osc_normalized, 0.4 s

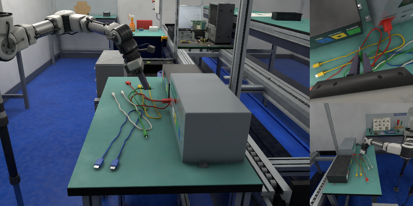R 767 59 75, 41 -3 -91, -7 -100 0, 10. Base. Camera 733 -1011 428, 6 93 -37, 100 -6 2

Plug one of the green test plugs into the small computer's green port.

[0.203, 0.009, -0.073, 0.001, 0.000, 0.065, 1.00, 0.000, 0.000, 0.000]
